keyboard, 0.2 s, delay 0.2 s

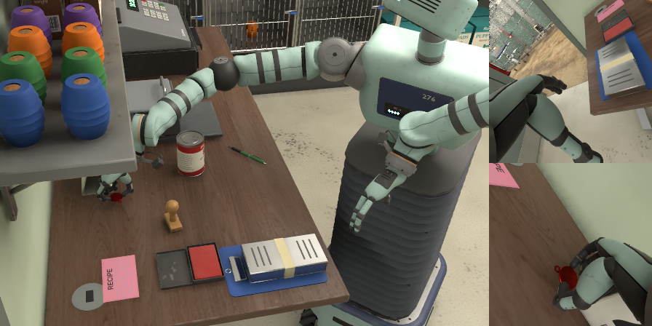R -296 935 1075, 0 100 0, -88 0 -48, 17, tips 14 18 91, 14 59 92, 5 37 55. L 301 795 885, 0 100 0, 72 0 70, 81, tips 13 20 98, 17 -99 98, 4 -100 99. Camera 961, 2 60 80, 100 -4 0

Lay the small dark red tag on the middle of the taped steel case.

R> r6 x15
